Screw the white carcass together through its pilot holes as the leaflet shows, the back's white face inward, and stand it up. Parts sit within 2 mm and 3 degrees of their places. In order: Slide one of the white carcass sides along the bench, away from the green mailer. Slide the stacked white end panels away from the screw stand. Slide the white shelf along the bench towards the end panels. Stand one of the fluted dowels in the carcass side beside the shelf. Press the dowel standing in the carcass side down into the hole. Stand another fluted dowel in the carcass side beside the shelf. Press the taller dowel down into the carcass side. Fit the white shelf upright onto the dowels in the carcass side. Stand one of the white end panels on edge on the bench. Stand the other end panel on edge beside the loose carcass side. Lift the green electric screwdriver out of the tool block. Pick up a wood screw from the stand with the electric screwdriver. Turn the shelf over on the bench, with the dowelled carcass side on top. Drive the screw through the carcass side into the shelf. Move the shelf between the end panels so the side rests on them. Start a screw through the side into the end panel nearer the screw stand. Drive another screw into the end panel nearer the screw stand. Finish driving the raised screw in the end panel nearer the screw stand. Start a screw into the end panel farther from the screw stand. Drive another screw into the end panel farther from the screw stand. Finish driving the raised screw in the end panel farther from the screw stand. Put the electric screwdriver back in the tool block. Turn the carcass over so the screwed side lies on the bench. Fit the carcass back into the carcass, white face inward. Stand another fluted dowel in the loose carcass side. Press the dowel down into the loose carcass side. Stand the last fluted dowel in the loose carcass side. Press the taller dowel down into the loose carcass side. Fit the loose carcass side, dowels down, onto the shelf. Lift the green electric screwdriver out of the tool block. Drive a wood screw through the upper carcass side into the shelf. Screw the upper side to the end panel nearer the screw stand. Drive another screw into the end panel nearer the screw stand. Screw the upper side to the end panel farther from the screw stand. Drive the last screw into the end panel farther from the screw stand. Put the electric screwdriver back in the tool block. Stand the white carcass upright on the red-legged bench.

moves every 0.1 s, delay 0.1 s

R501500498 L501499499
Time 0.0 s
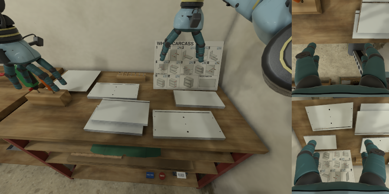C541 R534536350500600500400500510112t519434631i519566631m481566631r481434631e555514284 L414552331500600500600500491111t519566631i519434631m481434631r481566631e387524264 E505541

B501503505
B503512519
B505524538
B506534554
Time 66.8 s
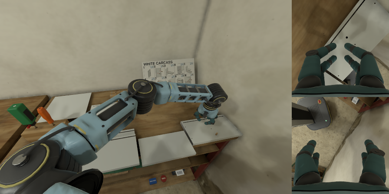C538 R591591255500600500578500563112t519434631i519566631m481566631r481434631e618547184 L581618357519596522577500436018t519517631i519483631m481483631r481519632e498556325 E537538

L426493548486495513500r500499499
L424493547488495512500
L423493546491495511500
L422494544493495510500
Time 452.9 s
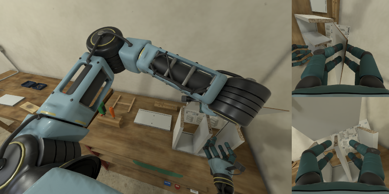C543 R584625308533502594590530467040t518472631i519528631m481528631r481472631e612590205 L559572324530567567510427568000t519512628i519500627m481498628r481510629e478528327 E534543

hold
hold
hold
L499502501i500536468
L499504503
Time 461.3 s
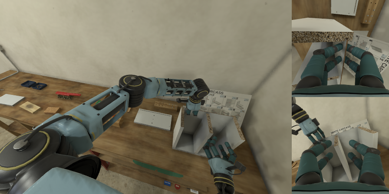C543 R585625308533502594590530467040t518472631i519528631m481528631r481472631e612590206 L570630360515597520519477595000t519513629i519499628m481498628r481512629e489563328 E534543

Li500497500m500497500
hold
Li500490501m500491501r500501500
Lt500500501i500488502m500489502r500503501
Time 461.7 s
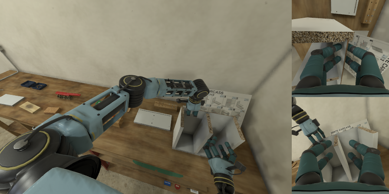C543 R584625308533502594590530467040t518472631i519528631m481528631r481472631e612589205 L570631360515597520519477595004t519516629i519496628m481494628r481515629e489563327 E534543

Lt500501502i500488503m500490503
Lt500502502m500493502r500503501
Li500495501
Lr500502501
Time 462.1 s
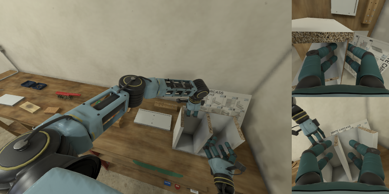C543 R584625308533502594590530467040t518472631i519528631m481528631r481472631e612589205 L570631360515597520519477595017t519517630i519484630m481484631r481517630e489563327 E534543

Lt500501500i500498500m500498500
hold
L498498499
L497493498
L496487497
L493478495500499500500
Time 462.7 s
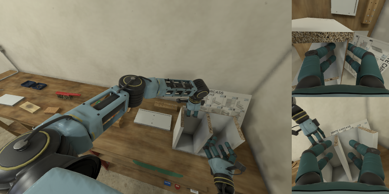C543 R584625308533502594590530467040t518472631i519528631m481528631r481472631e612589205 L570630360515597520519477595021t519519631i519481631m481481631r481519631e489563327 E534543

L490471493499498500500
L481467493498495499500e479481511
L472466494498491498500
L458470497496482497500
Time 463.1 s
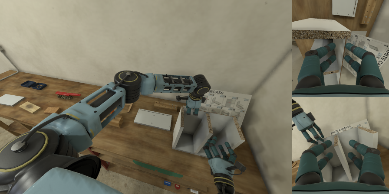C543 R584625308533502594590530467040t518472631i519528631m481528631r481472631e612590205 L568623358515597520517477596022t519519631i519481631m481481631r481519631e485559330 E534543

L447476500495474495500
L440483503494465494500
L438488505493460493500
L439492507493455492500
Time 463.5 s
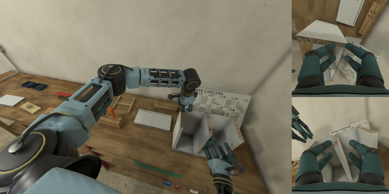C543 R584626308533502594590530468040t518472631i519528631m481528631r481472631e611590206 L554616358515597520494481598022t519519631i519481631m481481631r481519631e470556335 E534543

L440494508494453491500e444498503
L441497509495452490500e446499499
L442498510496451490500e447499495
L442499511496451490500e448500492
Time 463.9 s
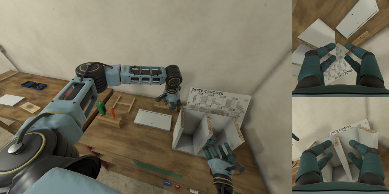C543 R584626308533502594590530468040t518472631i519528631m481528631r481472631e612590205 L536613361515597521447490584022t519519631i519481631m481481631r481519631e452555337 E534543

L443500512497451489500
L443501512498452488500
L444502512498452488500
L444502513498452487500
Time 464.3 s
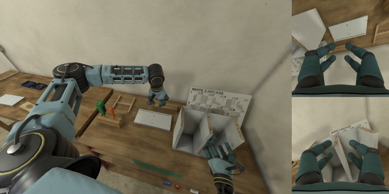C543 R585625308533502594590530468040t518472631i519528631m481528631r481472631e612590205 L518613365515595526411501547022t519519631i519481631m481481631r481519631e436555334 E534543

L445503514498452487500
L446503515499453486500
L446504515499453485500
L446504515499453484500
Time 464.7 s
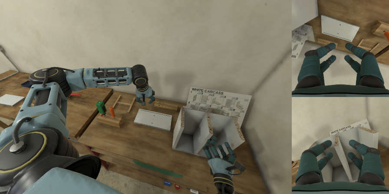C543 R585625308533502594590530468040t518472631i519528631m481528631r481472631e612590205 L501614370514594531401515497022t519519631i519481631m481481631r481519631e421556328 E534543

L446505515499454483500
L447505516500454483500
L447505516500454482500
L448505516500454482500
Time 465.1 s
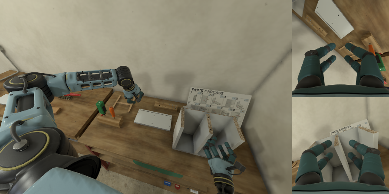C543 R585625308533502594590530468040t518472631i519528631m481528631r481472631e612590205 L485616375513592537419532450022t519519631i519481631m481481631r481519631e410556319 E534543

L448505515500455481500
L449505515500455480500
L449506515500455479500
L449505515500455479500
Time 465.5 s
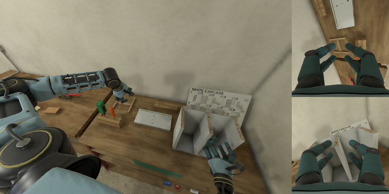C543 R585625308533502594590530468040t518472631i519528631m481528631r481472631e612590205 L469617381512589543460544420022t519519631i519481631m481481631r481519631e402555311 E534543

Re500500500 L449505515500456478500e486500478
L450505515501456478500
L450505515501457477500
L451505514501457476500
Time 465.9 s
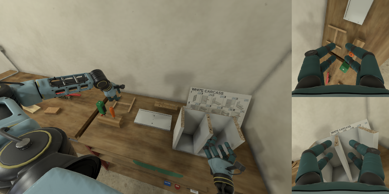C543 R585625308533502594590530468040t518472631i519528631m481528631r481472631e612590205 L453619386511587548512547413022t519519631i519481631m481481631r481519631e397555303 E534543

L451505514502457476500
L452504513502458475500
L453504513502459475500
L455503511502461476500
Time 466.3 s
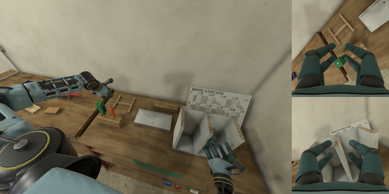C543 R585625308533502594590530467040t518472631i519528631m481528631r481472631e612590205 L438621392509584554561538430022t519519631i519481631m481481631r481519631e394555298 E534543

L457502510501463477500
L462501509501466479500e498504493
Re500502500 L466501508501470481500e498505494
L472501506501476484500
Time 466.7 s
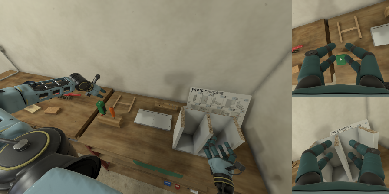C543 R585625308533502594590530467040t518472631i519528631m481528631r481472631e613590205 L424622395508581558591519462022t519519631i519481631m481481631r481519631e393555295 E534543

L478500504501481487500
L484500502501486490500
L488499502501489493500
hold
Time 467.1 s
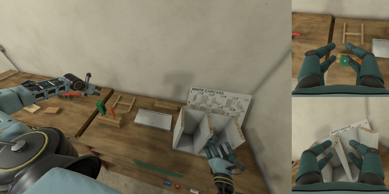C543 R585625308533502594590530467040t518472631i519528631m481528631r481472631e613590205 L416622398506579561599503485022t519519631i519481631m481481631r481519631e392555294 E534543

hold
hold
hold
L500499498500500500500
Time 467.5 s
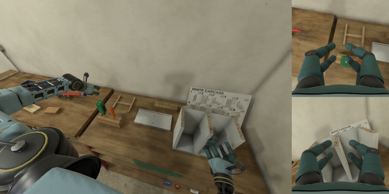C543 R585625308533502594590530467040t518472631i519528631m481528631r481472631e613590205 L414622398506579561600500491022t519519631i519481631m481481631r481519631e392555294 E534543

hold
B500500497
B499502489
B497504477
B495507464
B494509452
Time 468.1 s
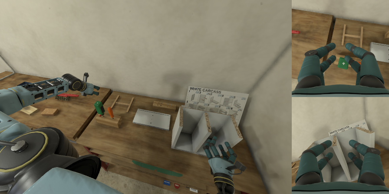C543 R585625308533502594590530467040t518472631i519528631m481528631r481472631e612590205 L414622398506579561600500491022t519519631i519481631m481481631r481519631e392555294 E534543

B494511442
B493512433
B492513427
B491514422
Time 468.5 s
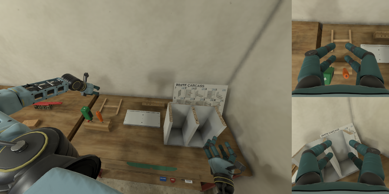C543 R585625308533502594590530467040t518472631i519528631m481528631r481472631e613590206 L414622398506579561600500491022t519519631i519481631m481481631r481519631e392555294 E534543

B491515419
B491515418
B492515420
B492514423
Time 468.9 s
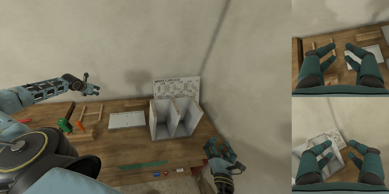C543 R585625308533502594590530467040t518472631i519528631m481528631r481472631e613590205 L414622398506579561600500491022t519519631i519481631m481481631r481519631e392555294 E534543

B492513429
B493512436
B494510446
B495508456
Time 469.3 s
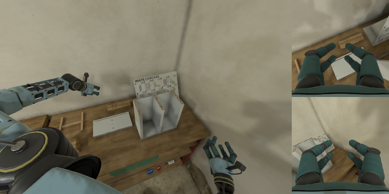C543 R585625308533502594590530467040t518472631i519528631m481528631r481472631e613590205 L414622398506579561600500491022t519519631i519481631m481481631r481519631e392555294 E534543

B496505468
B498503480
hold
hold
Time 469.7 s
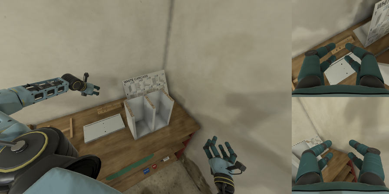C543 R585625308533502594590530467040t518472631i519528631m481528631r481472631e613590205 L414622398506579561600500491022t519519631i519481631m481481631r481519631e393555294 E534543

hold
hold
hold
R500500498 L500500498
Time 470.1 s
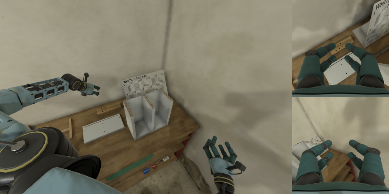C543 R585625308533502594590530467040t518472631i519528631m481528631r481472631e613590205 L414622398506579561600500491022t519519631i519481631m481481631r481519631e392555294 E534543

R500504498e500505500 L500503498e500505501
R501511499e500512500 L501510498e500512501
R501520499e500520500 L501519499e500520501
R501528499e499526501 L501527499e501525502
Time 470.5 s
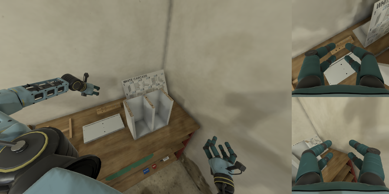C543 R585625308533502594590530467040t518472631i519528631m481528631r481472631e613590205 L414622398506579561600500491022t519519631i519481631m481481631r481519631e392555294 E534543

R500533498e498530502 L500533499e501527503
R500533498e499530501 L500532498e501528502
R500530498e499530501 L500530498e500529501
R500528498e500529500 L500527498e500529500
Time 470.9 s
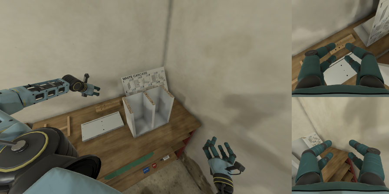C543 R585626308533502594590530467040t518472631i519528631m481528631r481472631e612590206 L414624398506579561600500491022t519519631i519481631m481481631r481519631e393555294 E534543

R500528498e500529500 L500527498e500529500
R500529499e500529501 L501528498e500529501
R500528499e500529501 L501527499e500529501
R501528499e500529500 L501527499e500529501
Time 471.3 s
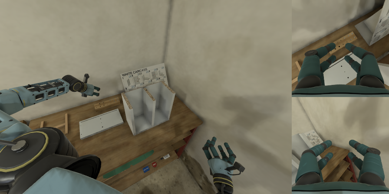C543 R585626308533502594590530467040t518472631i519528631m481528631r481472631e612590206 L414624398506579561600500491022t519519631i519481631m481481631r481519631e393555294 E534543

R501527499e500529500 L500527499e500529500
R501528498e500529500 L500527498e500529500
R500525498e501528500 L500525498e500529499
R500520498e502524499 L500519498e499527499
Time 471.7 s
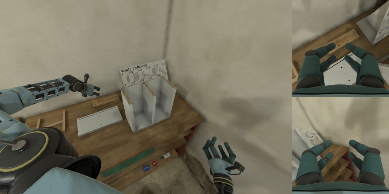C543 R585626308533502594590530467040t518472631i519528631m481528631r481472631e612590206 L414624398506579561600500491022t519519631i519481631m481481631r481519631e393555294 E534543

hold
hold
hold
hold
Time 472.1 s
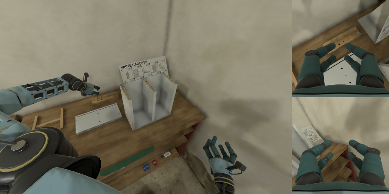C543 R585624308533502594590530467040t518472631i519528631m481528631r481472631e613590205 L414622398506579561600500491022t519519631i519481631m481481631r481519631e392555294 E534543

L497504503498500501500r500499500
L494509508496500502500t500495498i500508497m500509497r500491497
L488514516495500503500t500500501i500501500m500501500r500499500
L484517523495500503500t500493498i500511496m500512496r500488496
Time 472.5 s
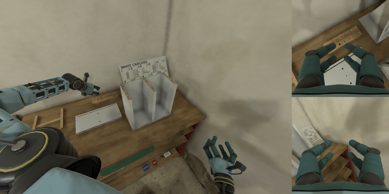C543 R585625308533502594590530467040t518472631i519528631m481528631r481472631e613590206 L413624400505580559600501491017t519517630i519484630m481484630r481515630e393555295 E534543

L482520529t500502501i500497501m500498501r500502501
L482522533499500501500t500501500i500497501r500503501
L485525532502500500500t500503501m500494502
L487527529504500499500r500504501
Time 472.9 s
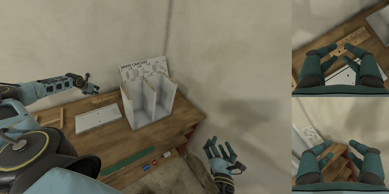C543 R585625308533502594590530467040t518472631i519528631m481528631r481472631e613590205 L408630409504583556600502490017t519517630i519484630m481485630r481515630e398557305 E534543

L491525524505499498500i500499501
L493522520505499498500
L495517514505499499500
L496513510
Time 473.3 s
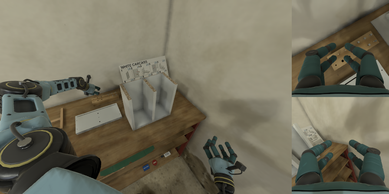C543 R585625308533502594590530467040t518472631i519528631m481528631r481472631e613590205 L405638417506580559600500491019t519518631i519482631m481483631r481517631e406559314 E534543

hold
L498503502
hold
hold
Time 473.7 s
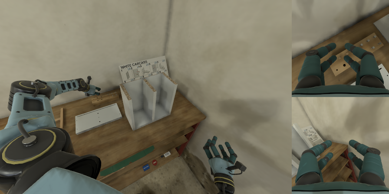C543 R585625308533502594590530467040t518472631i519528631m481528631r481472631e613590205 L404641419505579561600500491019t519518631i519482631m481483631r481517631e409561318 E534543

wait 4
L503498498
hold
hold
hold
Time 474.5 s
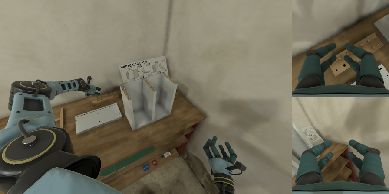C543 R585625308533502594590530467040t518472631i519528631m481528631r481472631e613590205 L404641419505579561600500491019t519518631i519482631m481483631r481517631e409561318 E534543

L501499498
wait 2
L500502498
L499506499
L499510499
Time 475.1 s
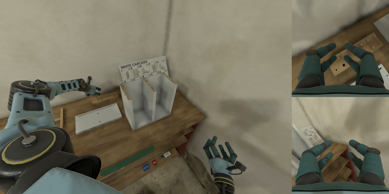C543 R585625308533502594590530467040t518472631i519528631m481528631r481472631e613590205 L405641419505579561600500491019t519518631i519482631m481483631r481517631e409561318 E534543

L498513499
L499514498
L499513498
L500511498
